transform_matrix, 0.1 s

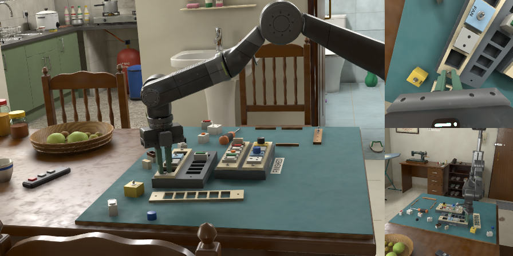R 794 -11 64, 0 0 -100, -87 -50 0, 12. Base. Camera 413 1401 573, 20 -94 -26, -98 -19 -7
matrix: 0.501 -0.866 -0.003 0.794 -0.866 -0.501 -0.002 -0.011 0.000 0.004 -1.000 0.064; gripper: 0.012
base: 0.000 0.000 0.000

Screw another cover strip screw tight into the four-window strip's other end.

matrix: 0.844 -0.537 -0.003 0.793 -0.537 -0.844 -0.003 -0.012 0.000 0.004 -1.000 0.064
